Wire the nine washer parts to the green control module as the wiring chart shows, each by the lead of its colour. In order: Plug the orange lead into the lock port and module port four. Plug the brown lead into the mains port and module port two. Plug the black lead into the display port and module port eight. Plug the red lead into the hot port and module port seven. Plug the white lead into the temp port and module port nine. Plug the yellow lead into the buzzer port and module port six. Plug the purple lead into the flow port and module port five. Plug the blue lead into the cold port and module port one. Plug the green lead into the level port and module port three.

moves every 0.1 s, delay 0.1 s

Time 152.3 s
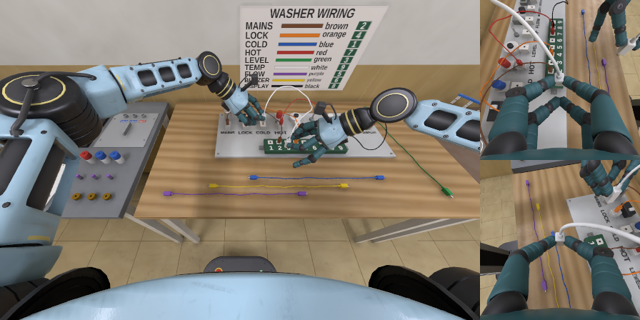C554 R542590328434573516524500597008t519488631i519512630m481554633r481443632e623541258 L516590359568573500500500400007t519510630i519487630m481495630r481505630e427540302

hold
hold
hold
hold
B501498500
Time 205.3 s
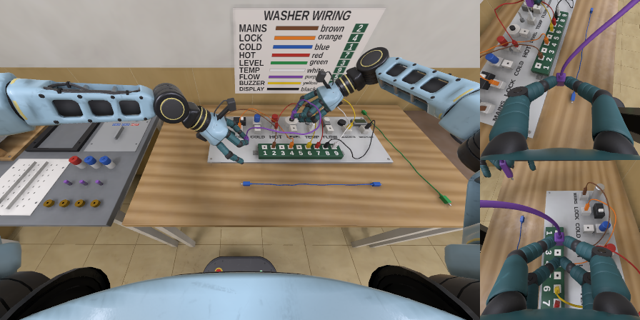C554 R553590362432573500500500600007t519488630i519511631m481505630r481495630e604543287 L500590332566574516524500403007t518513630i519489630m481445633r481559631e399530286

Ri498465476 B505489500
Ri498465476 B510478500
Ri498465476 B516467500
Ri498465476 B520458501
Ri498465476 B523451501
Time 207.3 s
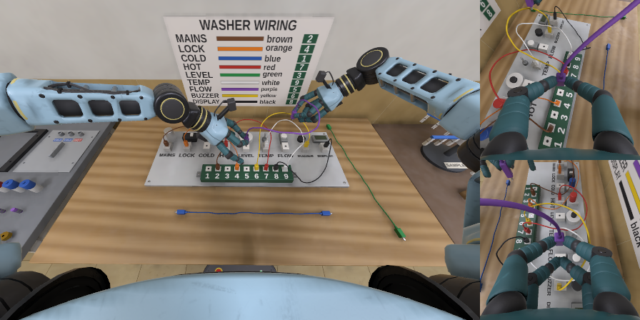C554 R553590362432573500500500600007t519488630i519511630m481505630r481495630e604543287 L500590332566574516524500403007t518513630i519489630m481445633r481559631e399530287

Ri498465476
Ri498465476
Ri498465476
Ri498465476
Rt500521489i498465475
Ri498465475
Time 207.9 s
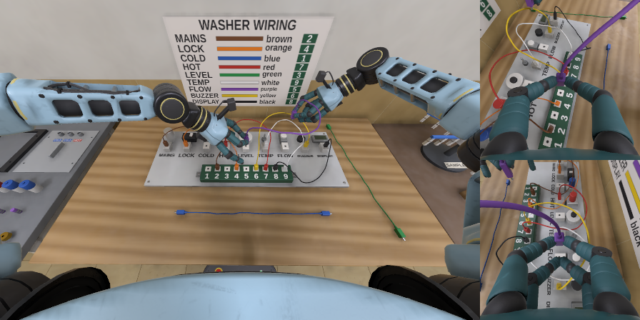C554 R553590362432573500500500600007t519488630i519511630m481505630r481495630e604543287 L500590332566574516524500403007t518513630i519489630m481445633r481559631e399530286

R501506498i498465476 L500506498
R503517497501500500500i498465476 L501517498499500499500
R505533497i498465476 L503532499498501499500
R505547498501501500500i498465475 L503545500498501499500
R504551498501501500500i498465475 L502549500e509521512
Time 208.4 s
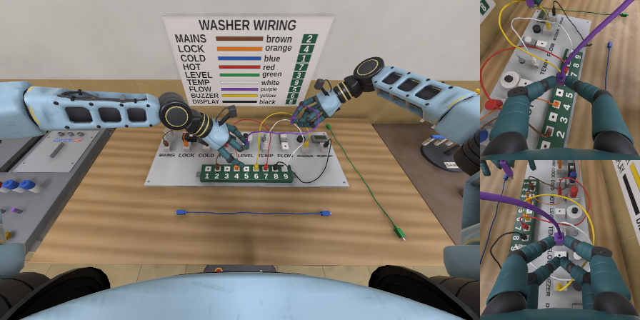C554 R554600362431573501500499600007t519488630i519511630m481505630r481495630e605548287 L501600332567573514523498403007t518513630i519489630m481445633r481559631e401535289

R502545498i498465475 L501543499499500500500
R501531497t500523488i500466477e496511503 L499530498
R500516497 L499515497
hold
hold
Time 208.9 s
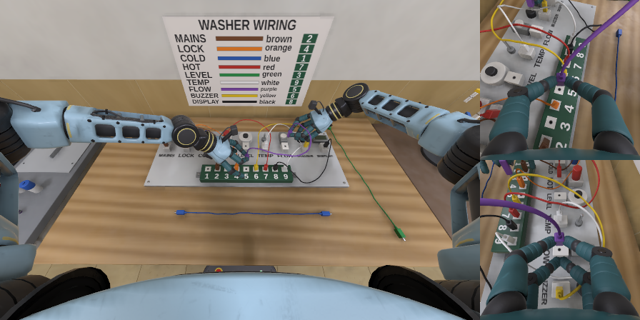C554 R555613362431573502501499600007t519488630i519511631m481505630r481495630e604553287 L501612332567573514523497403007t518513630i519489630m481445633r481559631e403540292

hold
hold
hold
hold
hold
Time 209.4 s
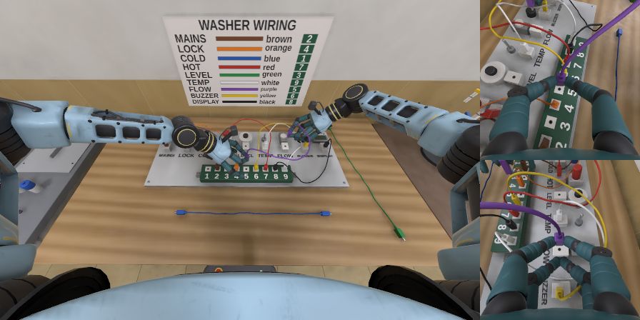C554 R555613362432573502501499600007t519488630i519511631m481505630r481495630e604552287 L501612332567573514523497403007t518513630i519489630m481445633r481559631e403540292

hold
R500498499
hold
L500500499
hold
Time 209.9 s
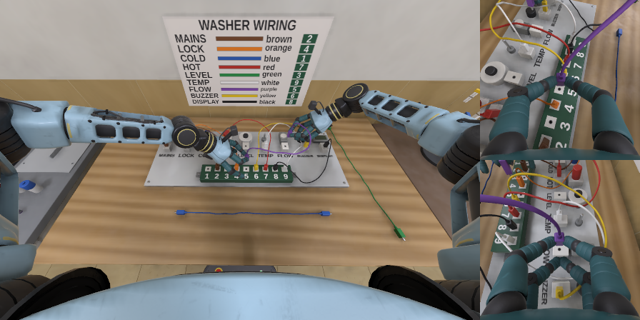C554 R555613362432573502501499600007t519488630i519511631m481505630r481495630e604552287 L501612332567573514523497403007t518513630i519489630m481445633r481559631e403540292

hold
hold
hold
hold
hold
R499508499 L499508499
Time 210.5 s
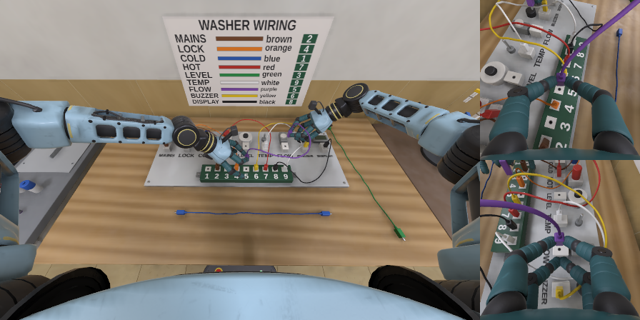C554 R555613362432573502501499600007t519488630i519511631m481505630r481495630e604552287 L502612332567573514523497403007t518513630i519489630m481445633r481559631e403540292

R499518499e495515503 L499518499500500499500
R499525499 L500526499
R499527499501500500500 L500527499499500499500
R500522499 L500523499
R499517498 L499517498
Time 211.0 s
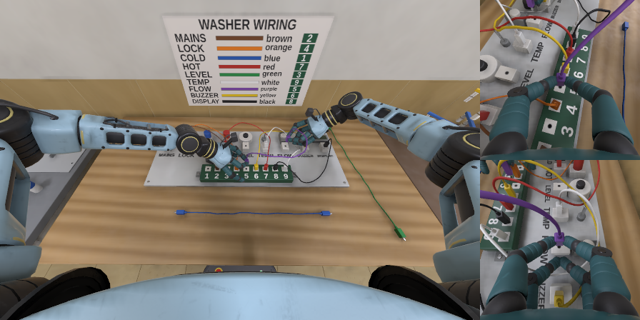C554 R555622362431573502501498600007t519488630i519511631m481505630r481495630e602558288 L502621332567573513523496403007t518513630i519489630m481445633r481559631e404545293

R499512498 L499512498
R499510498 L499510498
R499507498 L500507499
R499505499 L500506499
R499505499 L500506499
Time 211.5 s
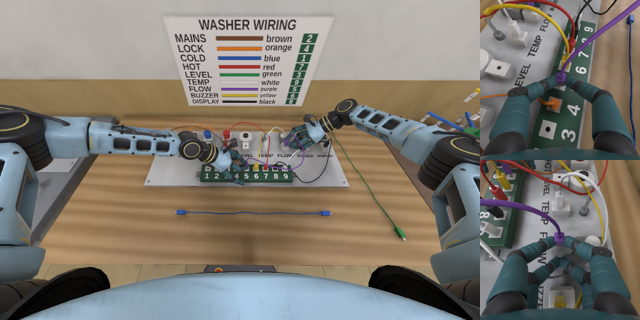C554 R555626362431573502501498600007t518488630i519511631m481505630r481495630e602560289 L502625332568572513523496403007t518513630i519489630m481445633r481559631e405548294

R499507499 L500507499
R499508499 L500509499
R499510498 L501510499
R499511498 L501511499
R499512499 L501512500
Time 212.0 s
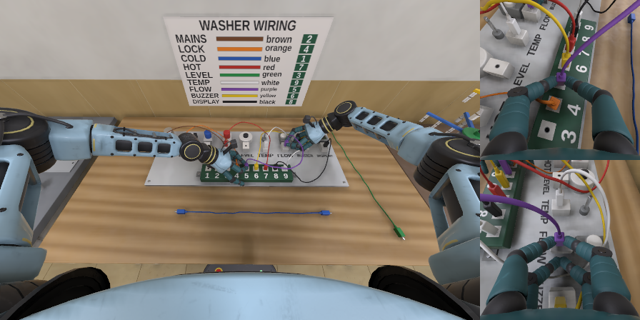C554 R555627363431572503501497600007t519488629i519511631m481505630r481495630e601562290 L502627333568572514523496403007t518513630i519489630m481445633r481559631e405550295

R499511499 L501509500
R499507498
R499504499 L500505499
R499502499 L500502499
R499501499
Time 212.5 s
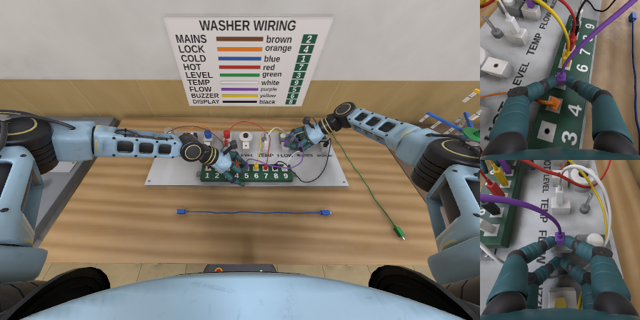C554 R555628363431572503501497600007t519488629i519512631m481505630r481495630e601562290 L502627333568572514523496403007t519513630i519490630m481445633r481559631e405550295

hold
hold
hold
R499500499500500500500t500521489r500530477 L500501499500500500500t500484493i500525486m500496499r500511496e502499502
R499499499t500515493i500474485m500478485r500522485 L500499499t500495498i500509496m500499500r500504499e501498501
R499498499t500504499i500491496m500497496r500503497 Lt500501500i500499500r500499500e500499500
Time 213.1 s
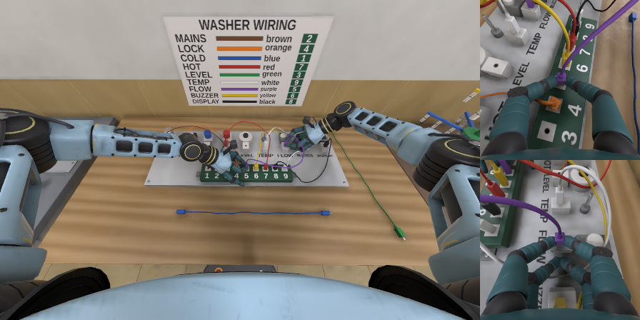C554 R555628362431572503501497600007t519488629i519512631m481505630r481495630e601562289 L502627332568572513523496403008t519513630i519489630m481443633r481563630e405549294

R499497498t500495502i500505500m500511501r500489501 L500497499t500503500i500497500m500498501r500498502
R499492498500500497500t500494501i500507500m500513501r500487501 L500492499500501503500t500504500i500495500m500496501r500501502
R500485498500500492500t500494501i500507500m500514501 L499486500500503508500t500530500i500469500m500494499r500504501
R503477499500500484500t500497501i500504501m500508501 L496477500499506516500t500537499i500462500m500494498e517468507
R506470499499500475500i500501500m500502500 L493470500499508525500t500528499i500469500m500495498e525458508
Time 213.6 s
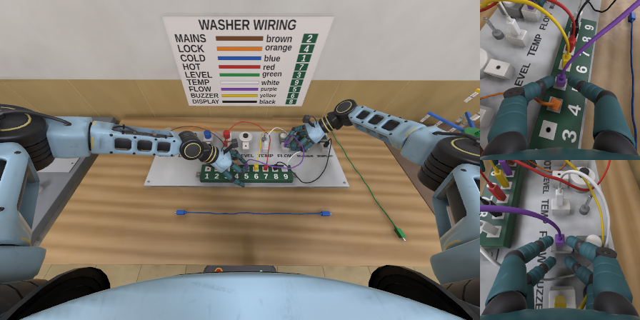C554 R555625361435576503501498600020t519482631i519518631m481518631r481483631e603557288 L501624332564576512521497402043t519532632i519473631m481439633r481565631e407544295

R509465498499500469500t500501500 L489465501498510532500t500511500e531454507
R512463498499500465500i500499500e487454509 L486463501498511536500i500494500e539457507
R515461499499501463500m500499500 L483461501497512538500e544460505
R518459499499501463500 L481459501497511537500m500500499r500496500
R523452495499501471500 L477452501498509529500m500503500r500493500
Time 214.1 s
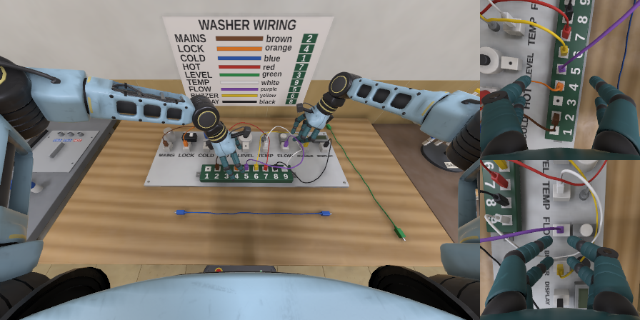C554 R561611361477597501500499600020t519482631i519518631m481519631r481482631e599538290 L495610333523597503506501400085t519551631i519449631m481435631r481566631e422525297

R526447489499500480500 L474447500499506520500m500506500r500491500
R521446476499500489500 L478446498m500508500r500491500
R513450465e519476476 L486450498m500509500r500491500e497480488
R505456460e521480473 L493456498m500509500
R502464460e519485474 L497464499
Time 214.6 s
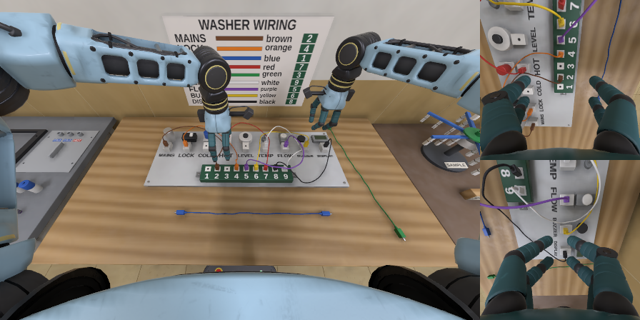C554 R570589353500600502501498600020t519482631i519518631m481518631r481482631e604527282 L486589333501600501499501400085t519551632i519449631m481445631r481553631e422515292

R500477472 L499476499499500501500
R500488485
R499496495
hold
hold
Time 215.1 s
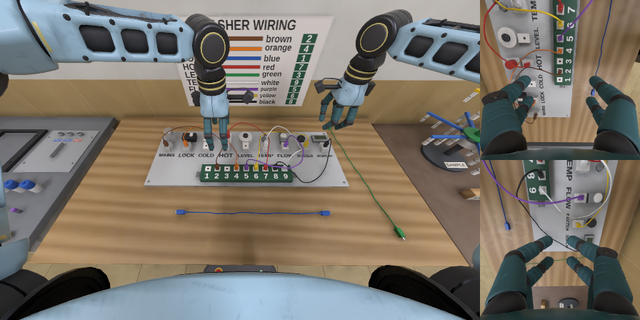C554 R570582345500600501501499600020t519482631i519518631m481518631r481482631e607525277 L486581333500600500499500400085t519551632i519449631m481449631r481551631e423513291

hold
hold
B500501500
B497509500
B492520500
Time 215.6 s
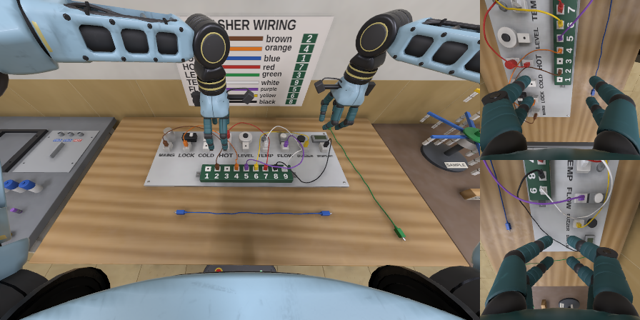C554 R570582345500600500501500600020t519482631i519518631m481518631r481482631e606525277 L486581333500600500499500400085t519551632i519449631m481449631r481551631e421513290

B489527500
B491523500
hold
hold
hold
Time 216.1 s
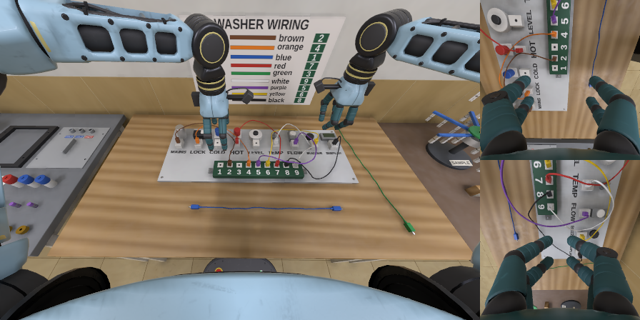C554 R571581345501600501501499600020t519482631i519518631m481518631r481482631e611525279 L487581334501600500499500400085t519551632i519449631m481449631r481551631e426513292

hold
hold
hold
hold
hold
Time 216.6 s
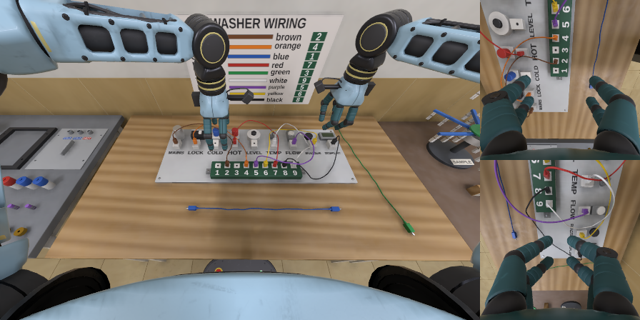C554 R570581345500600500501500600020t519482631i519518631m481518631r481482631e608525278 L486581333501600500499500400085t519551632i519449631m481449631r481551631e423513291

hold
hold
R499499498
hold
Li500501500
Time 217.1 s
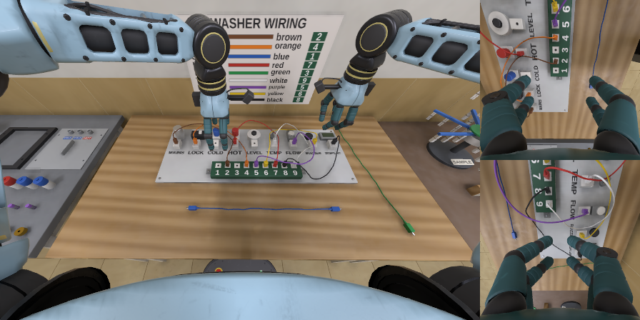C554 R570582345500600500501500600020t519482631i519518631m481518631r481482631e607525277 L486581333500600500499500400085t519551632i519449631m481449631r481551631e423513291

R502499491500500498500 L494500493500500502500t500489500i500512500m500511500r500489500
R506499479500500496500 L487500483500500505500
R510499462500500491500 L477500469500500510500t500490500i500511500m500511500r500489500
R514500447500500485500 L469500457500500517500t500489500i500511500m500511500r500489500
R516502436500500476500e515497475 L464503450500500525500t500489500i500512500m500512500r500489500e504479485
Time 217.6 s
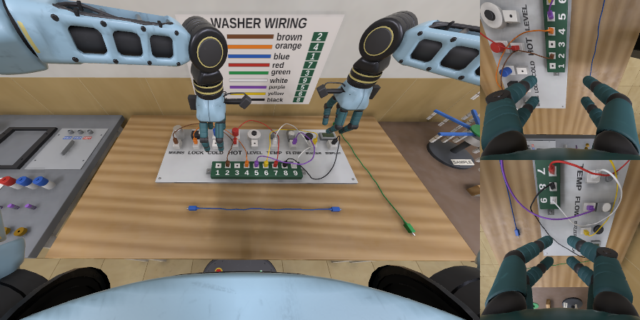C554 R573582336506600500501499600020t519482631i519518631m481518631r481482631e613525270 L481581326493600500499500400062t519539632i519461631m481460631r481540631e419510287

R517506429499501468500e509494481 L462507446500500533500t500488500i500512500m500512500r500488500e520477489
R516515429499501463500e499491494 L464517448499500539500t500487500i500512500m500512500r500488500e537482497
R514525434498501459500 L468528453499500541500t500488500i500512500m500513500r500487500e553492507
R512540444498501462500 L474543461500500538500t500493500i500506500m500506500r500494500
R509555456499501467500 L479557470500500531500t500496499i500506499m500506499r500494499
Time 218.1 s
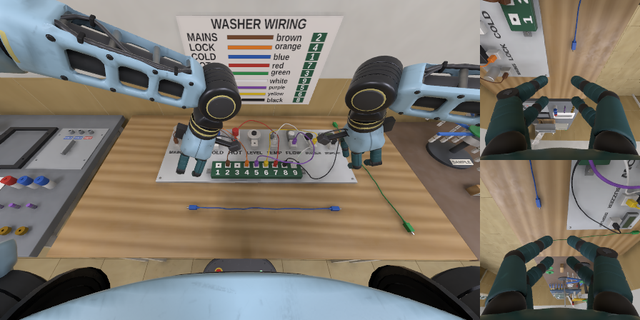C554 R580588309553585500501499600020t519482631i519518631m481518631r481482631e612522270 L465588306446584501499500400026t519520632i519478631m481478632r481523632e434504287

R506563467499500477500 L485564478500500521500t500496499i500505499m500505499r500495499
R503564477 L489564484500500511500t500499500i500502500m500503500r500496500
R502556484e482524529 L492556489i500501500r500498500e527533517
R501546489500500500500e488522520 L495546492e515530514
R500531493 L497531495t500501500e506523510
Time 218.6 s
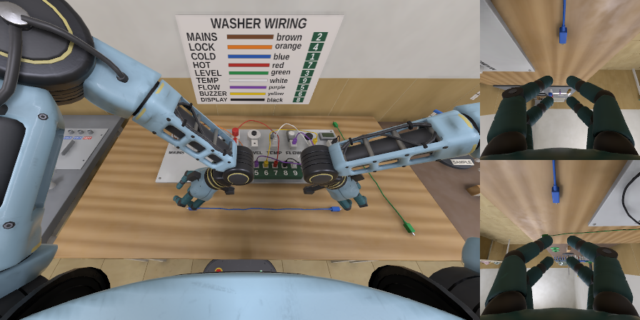C554 R584614296574568499501500600020t519482631i519518631m481518631r481482631e602530286 L459614298426568501499500400019t519517631i519482631m481482631r481518631e451519296

R500517496 Le500514506
hold
hold
R499499499500500500500
hold
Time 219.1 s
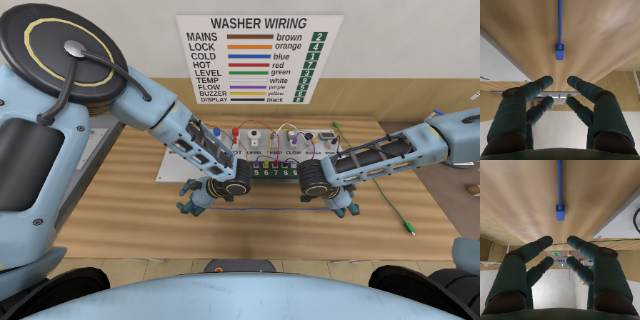C554 R584620296573568499501500600020t519482631i519518631m481518631r481482631e601533287 L459620297427568501499500400020t519518631i519482631m481482631r481518631e451522298

hold
R499501499 L500502499
R499509500e501510503 L500510499e498513506
R500518500e502520504 L500518500500501500500e496524510
R500524500e500524505 L500524500e494532512
R500525500e500524505 L500526500e493533511
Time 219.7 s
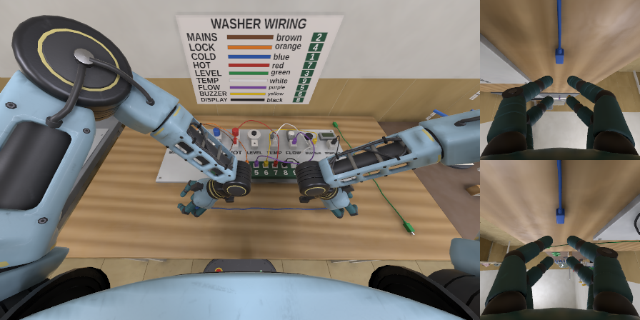C554 R584624296573568499502500600020t519482631i519518631m481518631r481482631e601538289 L459624298427568501498500400020t519518631i519482631m481482631r481518631e450529300

R500522499e500522503 L500523499e495528508
R499517499e501519502 L499518498e494524506
R499510499 L499511498e497513503
Le497508502
hold
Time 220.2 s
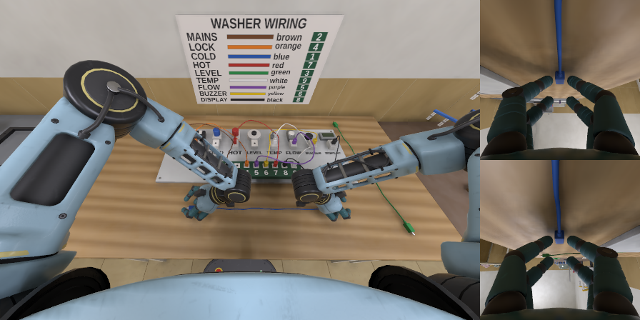C554 R584632296573568499502500600020t519482631i519518631m481518631r481482631e601545289 L459632297427568501498500400020t519518631i519482631m481482631r481518631e449537303

R500500499
hold
hold
R499499499
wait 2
Rt500505500i500495500m500496500r500504500 Lt500494500i500505500m500506500r500495500
R500499499
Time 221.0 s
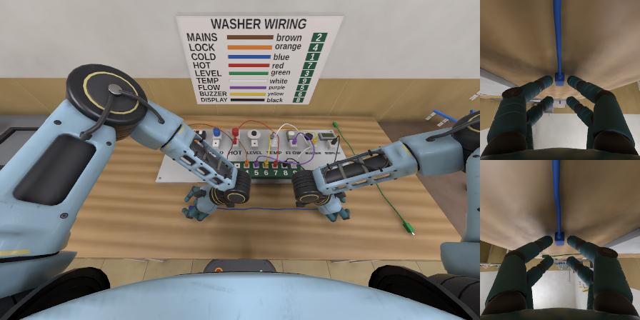C554 R584632296573568499501500600019t519482631i519518631m481518631r481482631e601545289 L459632297427568501498500400020t519518631i519482631m481482631r481518631e448538303

Rt500505500i500495500m500496500r500504500 L499500500t500494500m500506500r500495500e495504501
Rt500504500i500495500m500496500r500504500 Lt500494500i500505500m500506500r500495500
Rt500501500i500500499m500496500r500504500 Lt500499500i500500499m500506500r500495500
Rt500505498i500493497m500495498r500505498 Lt500500499m500506500r500495500
Rt500513494i500480491m500484492r500516492 Lm500506500r500495500
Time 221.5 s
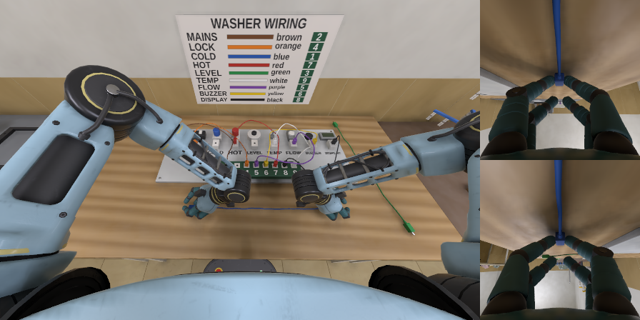C554 R584632296573568499501500600011t519487632i519515631m481512631r481488631e602545289 L459632298427568502498500400012t519513632i519485631m481491631r481510631e447539303

Rt500520490i500470484m500475486r500525486 Lr500495500
Rm500479488r500520488 Lt500494498i500507498m500507496r500493497
Rt500518491i500473485m500482490r500518490 Lt500484493i500521491m500520487r500480488
Ri500474486m500483491r500517491 Lt500477488i500532482m500531477r500469478
Rt500517492m500484491r500516491 Lt500477487i500535479m500533475r500468476
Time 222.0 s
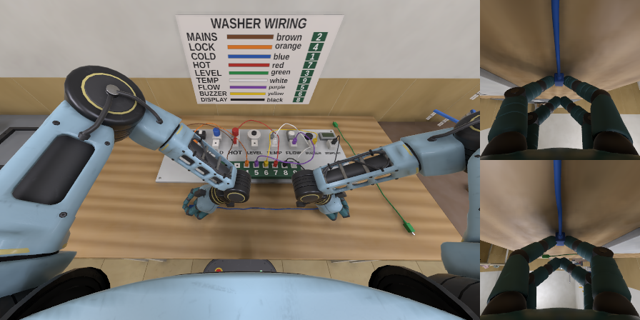C554 R584632296573568499501500600008t519489630i519513631m481505628r481495628e602545289 L459632298427568501498500400008t519510630i519486630m481496630r481506630e447539303

Li500535478
Rt500516492i500475487
hold
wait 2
Le496504501
R499500499
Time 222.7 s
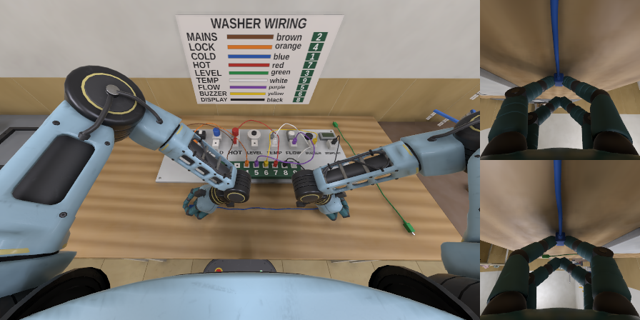C554 R584632296573568499501500600008t519489630i519513631m481505628r481495628e602545289 L459632298427568502498500400007t519510630i519486630m481496630r481505630e447539303

hold
L499501499
R500500499
hold
hold
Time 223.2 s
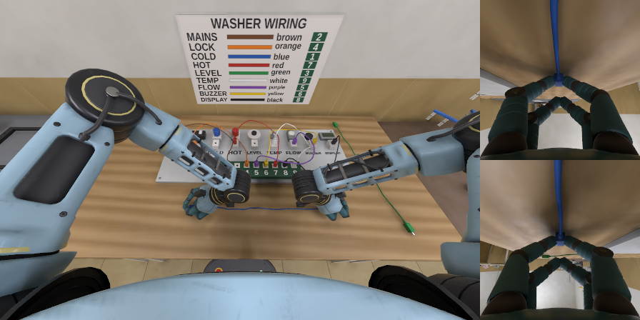C554 R584632296573568499501500600008t519489630i519513631m481505628r481495628e602545289 L459632298427568501498500400007t519510630i519486630m481496630r481505630e446540303

hold
hold
R500501500
hold
hold
hold
R500501499i500474486
R500502499
R500503499
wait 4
Rt500517492i500473485m500483490r500517490
hold
hold
Rt501516493m500511502r500489502
hold
Rr500489502
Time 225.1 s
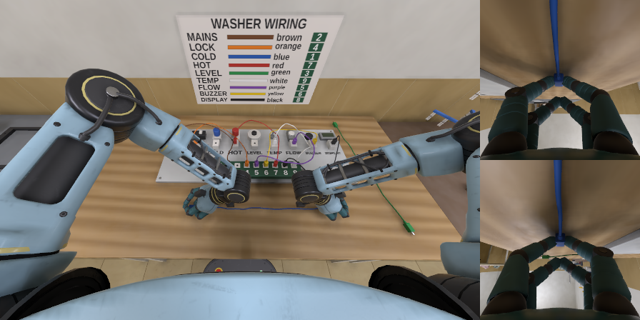C554 R584632296573568499501500600007t518489630i519512631m481508628r481492628e602545290 L459632298427568502498500400007t519510630i519486630m481496630r481505630e447540304

Rm500511502r500489502
Rt500516493m500511501r500489501
Rm500511501r500490501 Lt500479489i500535477
hold
hold
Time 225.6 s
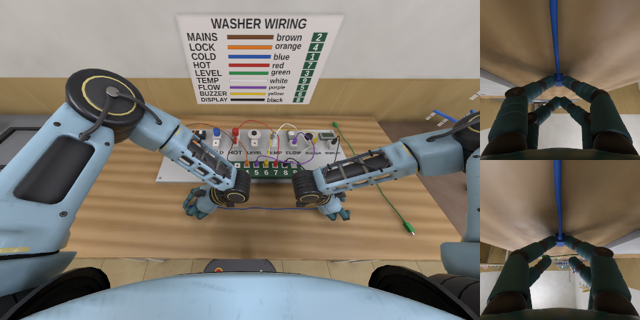C554 R584632296573568499502500600007t518489630i519512631m481524631r481476631e602545290 L459632298427568502498500400007t519510630i519486630m481496630r481505630e447540304

hold
R500493499 L500490499
R500481500500500501500 L500479499500500498500
R501464499501501509500 L499463499500500490500
R501452498502502519500e550484443 L497452499499500481500
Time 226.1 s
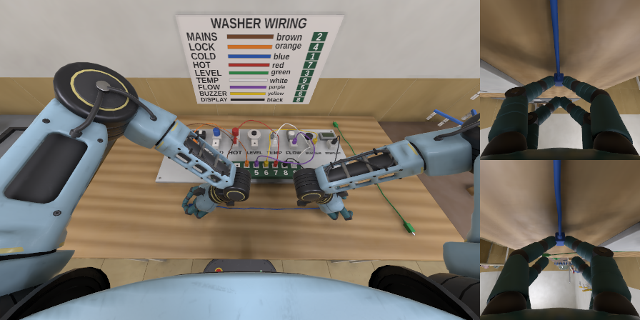C554 R584627296571571499502500600008t518488631i519512631m481527631r481474631e605542285 L459626297430571502498500400007t519510630i519486630m481496630r481505630e442535302

R500448497504503529500e563500415 L496449498499500472500
R500451498505504534500e557517403 L497451498500499465500
R498456500506505537500 L498457500500499461500
R494462503505505539500 L498462503499499459500
R487467507505505540500 L497468508499499459500
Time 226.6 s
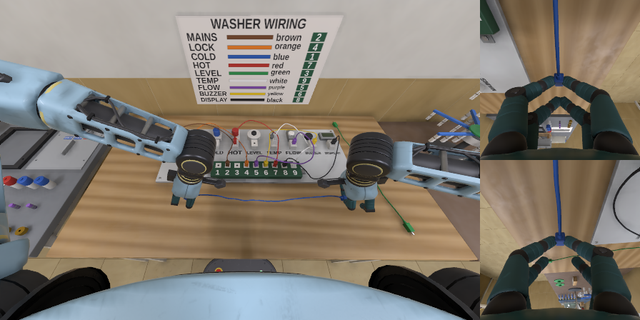C554 R583608297528596501509496599008t518488631i519512631m481527631r481474631e626547248 L459607298473596500498500400007t519510630i519486630m481496630r481505630e405522288

R482471511505505540500 L495472512500499460500
R476475514505505539500 L493476517500499460500
R471478516506505539500 L492479522500500461500
R462480519506505540500e498513488 L492481528500500461500
R453482522505505540500 L492483535500499461500
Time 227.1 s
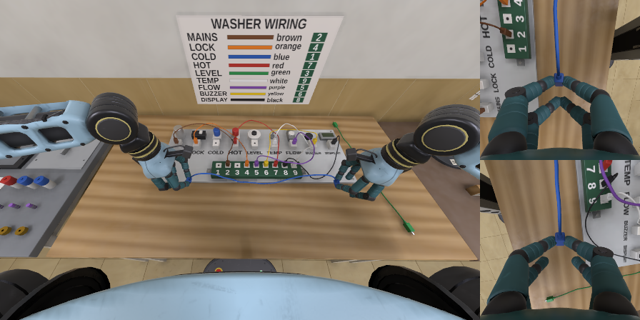C554 R571597303470595509519497598008t518488631i519512631m481527631r481474631e628555234 L459596306532595499499499400007t519510630i519486630m481496630r481505630e379537263

R443484524505504536500 L495486540500499464500
R437487525504504531500 L498488544501499470500
R432490524503503522500 L500491547501499479500
R430493524502502514500 L502493548501499488500e512494527
R430496523 L504496547501499494500e517491534
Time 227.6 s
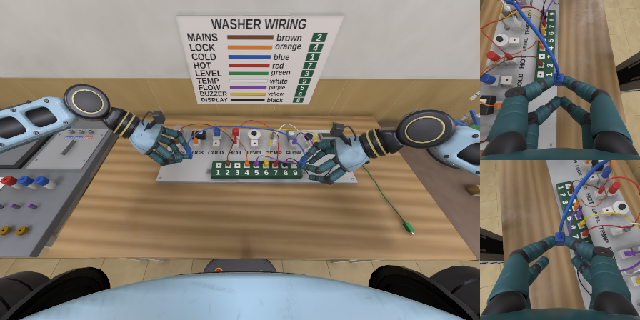C554 R543592314437576515524500597008t518488631i519512631m481527631r481474631e627547247 L459591325567574499499499400007t519510630i519486630m481496630r481505630e378542263

R431498522 L505498545e520492536
R429499520e466466569 L507499545e522493535
R427500519e456471568 L509500544
R426500518501500502500e450475563 L511500543
R428500518e444477556 L512500542
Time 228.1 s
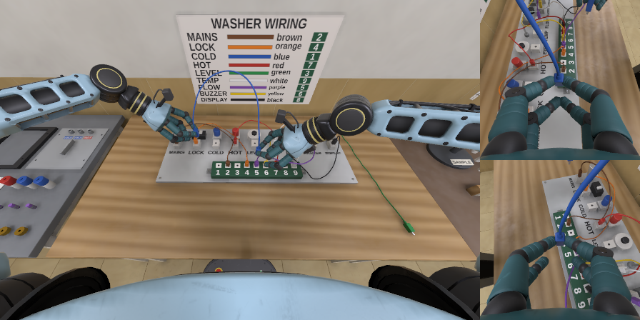C554 R513591323435575515524501597008t518488631i519512631m481527631r481474631e612531276 L462590345569573499499499400007t519510630i519486630m481496630r481505630e388539278

R431499516e442482548 L513500539
R435499515e443487540 L514500536
R443499512e449492531 L514499531e528509526
R454499509e458496523 L512500524i500535476e524510521
R471499505e473498513 L508500514e515508514
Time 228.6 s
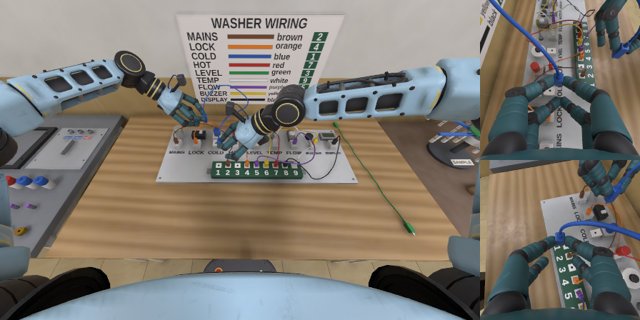C554 R487591330435574515524501597008t518488631i519512631m481527631r481474631e589525292 L467590360569573499499499400007t519510630i519486630m481496630r481505630e400541290

hold
L503499500
hold
hold
hold
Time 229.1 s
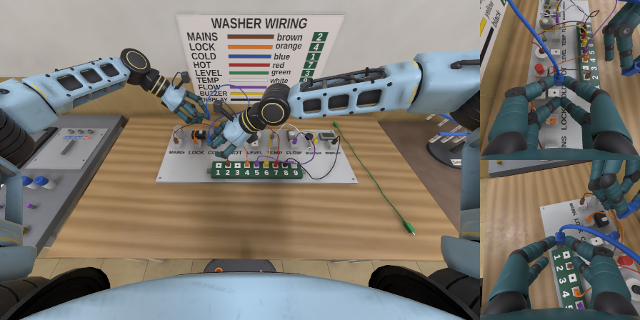C554 R483591331434574516524500597008t518488631i519512631m481527631r481474631e586525294 L468590362568573500500500400007t519510630i519487630m481496630r481505630e402542291

hold
hold
L501499498
hold
hold
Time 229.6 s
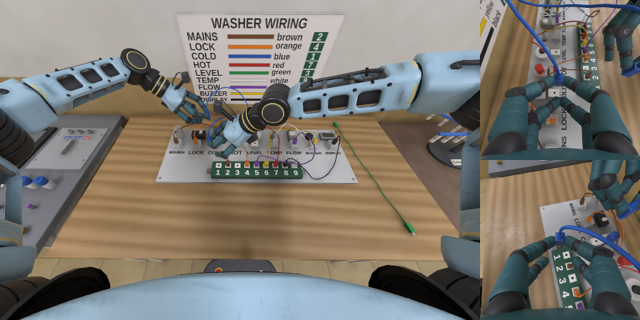C554 R483591331434574516524500597008t518488631i519512631m481527631r481474631e586525294 L468590362568573500500500400007t519510630i519487630m481496630r481505630e402541291

hold
hold
hold
hold
B505500500
